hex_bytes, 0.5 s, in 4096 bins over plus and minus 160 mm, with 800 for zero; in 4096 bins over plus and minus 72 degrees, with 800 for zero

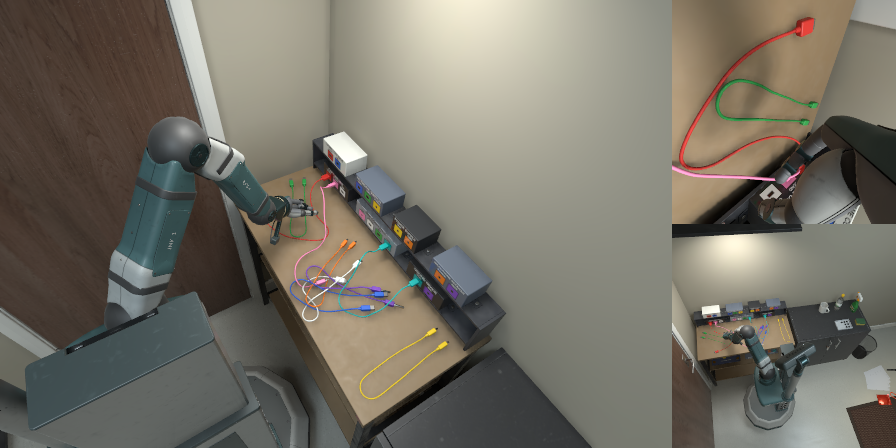R -54 872 797, 85 45 27, -45 37 81, 11, tips 15 29 124, 15 65 126, 7 44 74. Base. Camera 977, 2 76 65, 100 -3 0

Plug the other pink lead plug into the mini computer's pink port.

8DE6096F086AA94B2EE30800800800800800800800800800800800800
